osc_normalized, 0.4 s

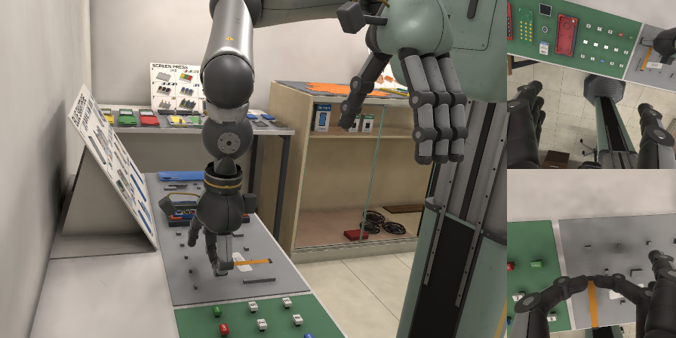R 515 -27 903, -1 -8 -100, -12 -99 8, 6, tips 0 -14 129, 23 82 143, 0 10 131, -23 86 141. L 409 200 1190, 0 0 -100, 0 -100 0, 126, tips 0 76 145, 23 -74 147, 0 -74 147, -23 -74 147. Base. Camera 769 556 1282, -45 -84 -30, -89 44 9

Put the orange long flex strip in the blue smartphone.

[-0.111, -0.592, 0.032, 0.017, -0.002, -0.013, 1.00, 0.000, 0.000, 0.000, 0.000, 0.000, 0.000, 0.000, 0.000, 0.000, 0.000, -0.009, 0.008, 0.000, -0.006, 0.001, 0.000, 0.000, 0.000, -1.00, 0.000, 0.000, 0.000, 0.000, 0.000, 0.000, 0.000, 0.000, 0.000, 0.000, 0.000, 0.000, 0.000, 0.000, 0.000]
